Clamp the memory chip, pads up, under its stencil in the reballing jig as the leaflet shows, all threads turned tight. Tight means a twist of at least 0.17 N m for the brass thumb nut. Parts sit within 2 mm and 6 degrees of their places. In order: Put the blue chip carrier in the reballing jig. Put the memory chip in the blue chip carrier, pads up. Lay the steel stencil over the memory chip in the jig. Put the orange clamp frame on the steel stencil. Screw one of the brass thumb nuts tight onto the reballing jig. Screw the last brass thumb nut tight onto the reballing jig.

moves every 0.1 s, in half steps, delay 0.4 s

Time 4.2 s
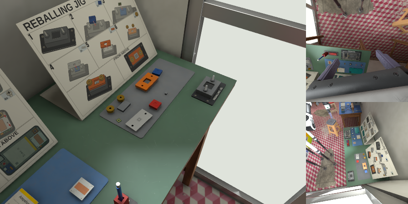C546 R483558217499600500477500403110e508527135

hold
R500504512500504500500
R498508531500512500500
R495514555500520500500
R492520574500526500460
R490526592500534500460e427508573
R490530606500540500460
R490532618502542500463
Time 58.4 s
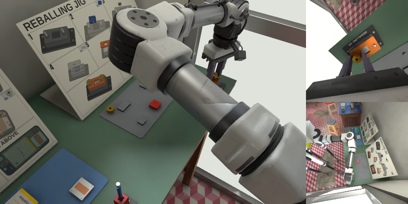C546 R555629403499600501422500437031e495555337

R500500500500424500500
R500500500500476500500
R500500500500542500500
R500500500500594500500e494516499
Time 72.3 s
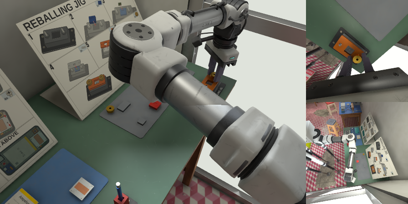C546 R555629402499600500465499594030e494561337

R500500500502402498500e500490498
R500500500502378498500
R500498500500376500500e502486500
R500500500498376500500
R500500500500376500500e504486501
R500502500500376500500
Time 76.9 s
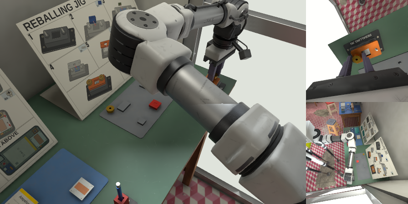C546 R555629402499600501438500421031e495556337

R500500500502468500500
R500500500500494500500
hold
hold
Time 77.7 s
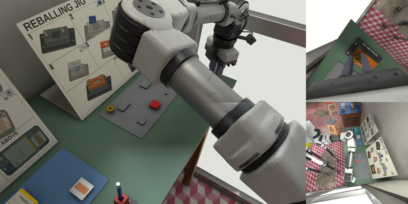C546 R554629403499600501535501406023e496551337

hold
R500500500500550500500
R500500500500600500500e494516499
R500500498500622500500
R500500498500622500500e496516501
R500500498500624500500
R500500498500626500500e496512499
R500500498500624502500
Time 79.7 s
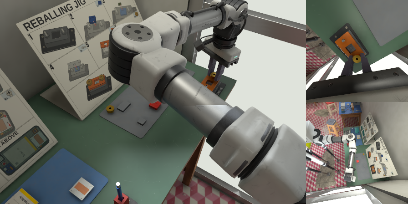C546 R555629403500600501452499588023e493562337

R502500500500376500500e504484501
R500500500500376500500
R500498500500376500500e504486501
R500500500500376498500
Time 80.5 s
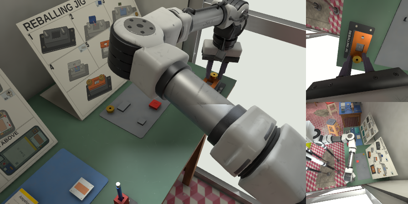C546 R555629402499600501400499499031e494558337

R500500500500376500500e506482501
R500500500500376500500
R500500500500384500487e506482501
R500502500500424500500
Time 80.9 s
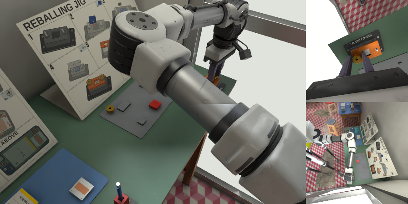C546 R555629402499600501438500421031e495556337

R500500500502468500500
R500500500500492500500
hold
hold
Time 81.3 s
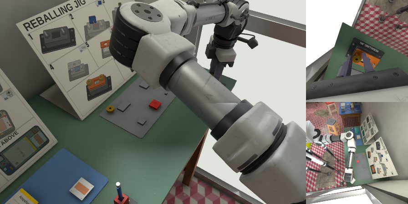C546 R555629402499600500521501402031e496552337

hold
R500498498500500500493
R500498498500500500504
hold
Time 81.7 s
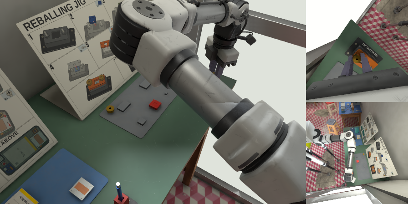C546 R555629403499600501535501406023e496551337

hold
R500498498500550500500e496508499
R500498498500600500500e494510497
R500498498500624500500
R500498498500626500500e494518499
R500498498500626500500
R500498498500626500500e496512499
R500498498500626500500
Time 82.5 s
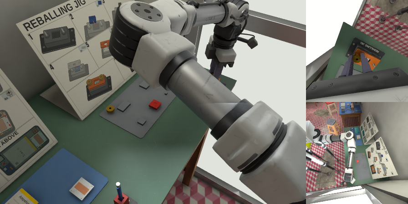C546 R555629403499600501502501400023e495553337

R500498498500620500500e498510500
R500498498500592502500
R500498498500562502500
R500498498500546500500
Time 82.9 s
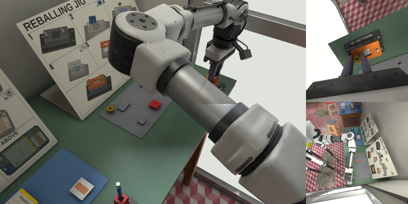C546 R555629403499600501424500435023e494556337

R500498498500544500500e500500500
R500498498500544500500
R500498498500548502500
R500498498500574502500e500508502
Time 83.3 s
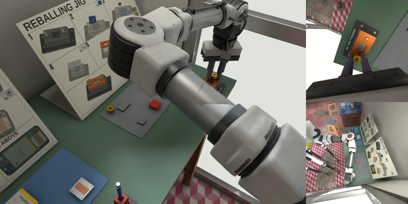C546 R555629403500600501400500496023e494559337

R500498498500604502500e500508502
R500498498500622502500e498506498
R498498498500618502510
R498498498500578502508
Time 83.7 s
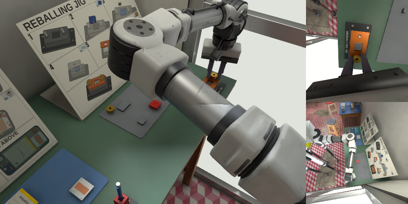C546 R555629403500600501404499528023e494560337

R500498498500532502500
R500498498500494500500e502494502
R500498500500472500500e502492502
R498500500500460500500
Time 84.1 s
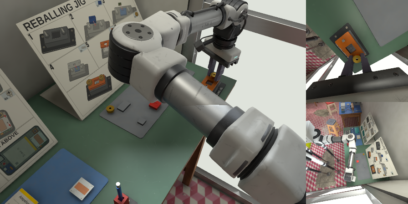C546 R555629403500600501451499587023e493562337

R500500500500458500500
R500500500500458500500e500494498
R500500500500454500500
R500500500500428500500
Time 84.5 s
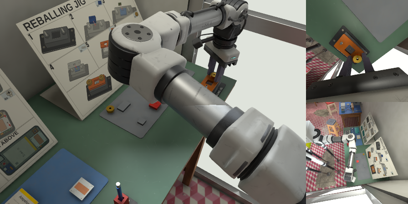C546 R555629402500600501458499591031e493561337

R500500500500396500500e502486500
R500500500500380500500
R500500500500376500500e504486501
R500500500500376498500
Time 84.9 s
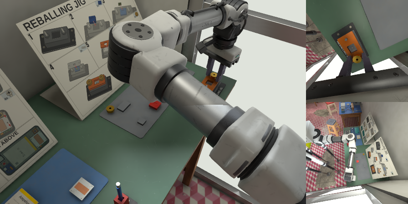C546 R555629402499600501429499571031e493561337

R500500500500376498500e502488500
R500500500500376500500
R500500500500376500500e506478501
R500500500500376500500
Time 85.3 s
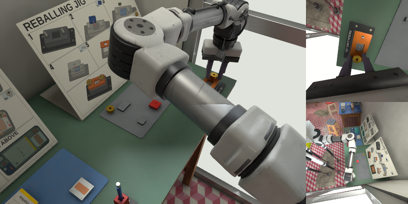C546 R555629402499600501400499499031e494558337

R500500500500376500500e504482499
R500500500500376500500
R500500500500382500487e504480497
R500500500502422500500
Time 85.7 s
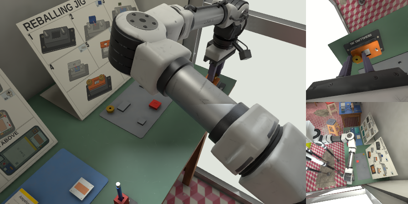C546 R555629402499600501438500422031e495556337

R500498502502476500500
R500500500500542500500
R500500498500594500500e494516499
R500500498498620500500
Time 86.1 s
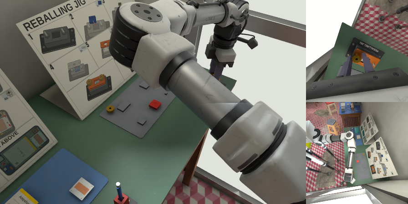C546 R555629402499600500521501402031e496552337

R500500498498620500493e496516501
R500500498500592500504
R500500500500496500500
hold
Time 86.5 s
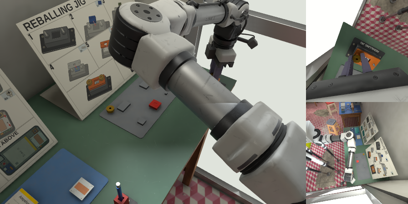C546 R555629403499600501502501400023e495553337

hold
hold
hold
R500498500500516500500
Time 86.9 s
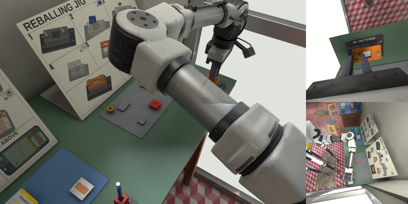C546 R555629403499600501453501412023e495556337

R500498500498532500500e500500500
R500498500498540500500
R500498500500540500500
R500498500500528500500
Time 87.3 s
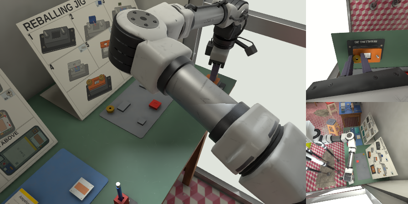C546 R555629403499600501461501408023e495556337

hold
hold
hold
hold
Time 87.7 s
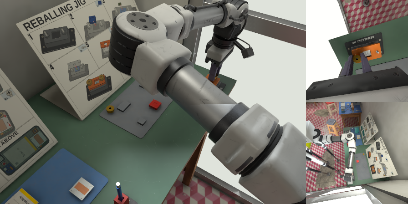C546 R555629403499600501439500421023e495557337

hold
R502496500
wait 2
R500496500500518500500e500494498
R500496500500534500500
R500496500500542500500
R500496500500540500490
R500498500500526500500
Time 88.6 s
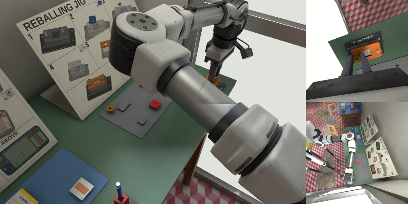C546 R555629403499600500437500422023e495557337

hold
hold
R500498500500502500500
hold
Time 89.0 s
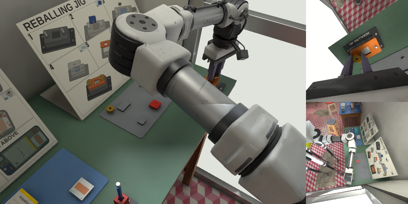C546 R555629403499600500420500441024e494557337

hold
R500498500500502500512
hold
hold
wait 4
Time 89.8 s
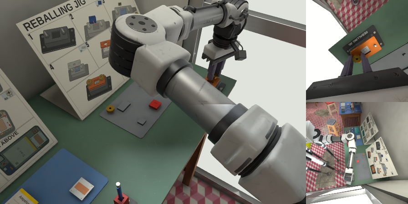C546 R555629403499600500417499444024e494558337

hold
hold
hold
R500502500
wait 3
R500478500500498500504e499484496
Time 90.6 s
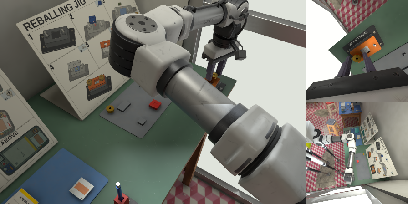C546 R555629403499600500417499445036e494558337

R497456496500494500500e499472492
R476444489500488500500e484464474
R449452479500480500500
R415470467500472500500
R393490456500468500500
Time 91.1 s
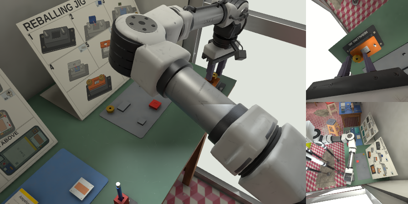C546 R555628403499600500417500444036e494557337

R380498452500466500500e441490407
R376500450500466500500e449490406
R376500452500464500500e455494405
R378500452500464500500e461498408
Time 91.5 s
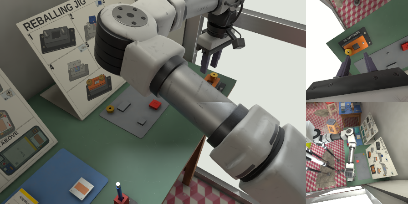C546 R545618399499600501425500434040e489551329

R378500452500466500500e470496413
R378500450500466500500e474500413
R376500450500466500500e481500420
R378500452500466500500e486500427
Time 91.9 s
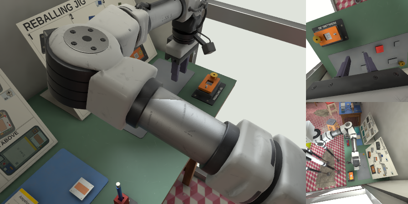C546 R519618389499600501444500417040e477550309

R383504453498466500500e491500437
R393510458500468500500
R425532470500474500500
R457552484500480500500
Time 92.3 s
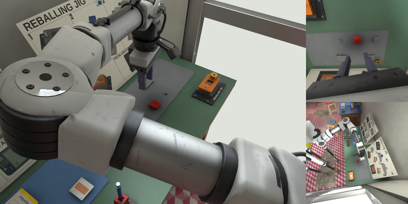C546 R494618378500600501467501406040e471549291

R483552494498488502500
R496540499500494502500
R502520500
R500508500500500500500
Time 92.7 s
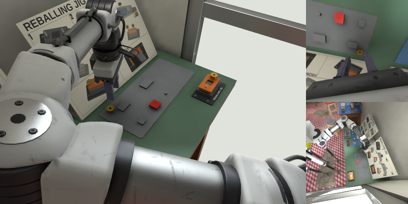C546 R473621370500600501488501401040e469552280

hold
hold
hold
hold
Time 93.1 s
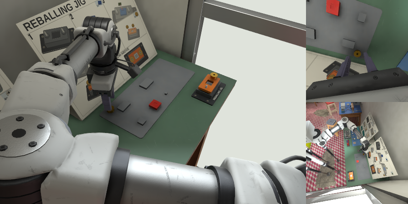C546 R470629369499600501494501400040e469556279

hold
R500516498e500500502
R500532498
R500538498
R500534500
R500520500
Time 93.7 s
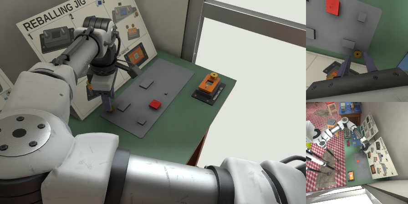C546 R470629369499600501494501400040e469556280

hold
hold
R500500500500500500460
hold
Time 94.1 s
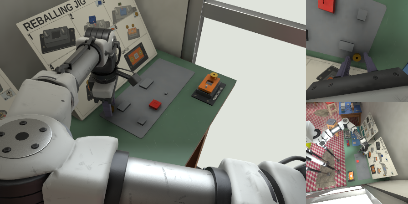C546 R470636368499600501494500400040e468559280

hold
hold
hold
hold
hold
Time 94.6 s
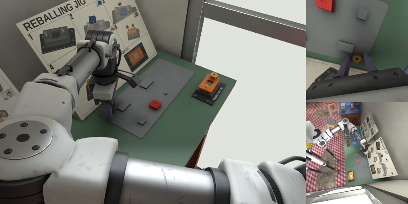C546 R470637369499600501494501400034e468559280

hold
R500480500
R500456500500498500500
R500432500500494500500e505462495
R506422501500490500500e508454497
R538428511500488500500e509456509
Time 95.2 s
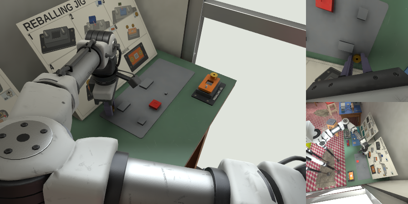C546 R470637369499600501494501400024e468559280

R575446520500486500500e511462525
R603470530500486500500e512472541
R615488533500484498500e511482553
R622498534500484498500e512488561
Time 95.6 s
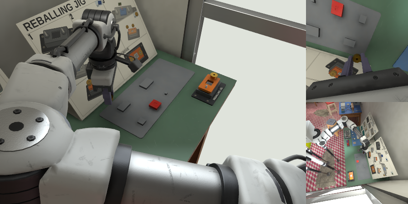C546 R471623369499600501499501400024e469553279

R622500534500484500500e517486568
R622500534500484500500e522488574
R620500534500484498500e527488577
R620502534500484498500e531490581
